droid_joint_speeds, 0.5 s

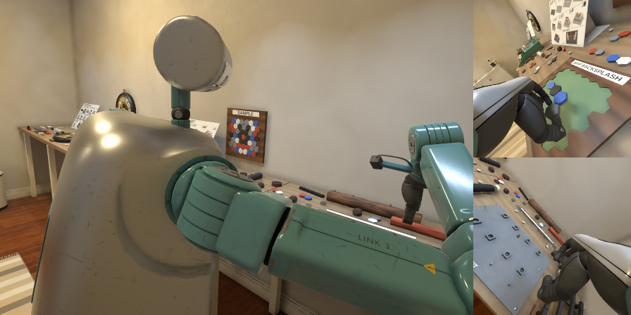R joints 84 50 -46 107 71 -83 19, 582 -221 189, 4 2 -100, 88 48 4, 23, tips 17 21 106, 16 73 107, 6 44 74. L joints 78 106 -78 120 52 -90 127, 341 619 69, 13 8 -99, 25 -97 -5, 15, tips 18 -26 107, 17 -67 108, 6 -45 63. Torso joints 180. Base. Camera -37 -549 446, 46 86 -22, 89 -46 5

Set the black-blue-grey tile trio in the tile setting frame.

[0.00, 0.00, 0.00, 0.00, 0.00, 0.00, 0.00, 0.76, 0.000, 0.000, 0.000, 0.000, 0.000, 0.000, 0.000, 0.000, 0.000, -0.10, -0.14, -0.12, -0.08, -0.07, 0.05, 0.24, 1.00, 0.000, 0.000, 0.000, 0.000, 0.000, 0.000, 0.000, 0.000, 0.000, 0.000, 0.000, 0.000, 0.000]
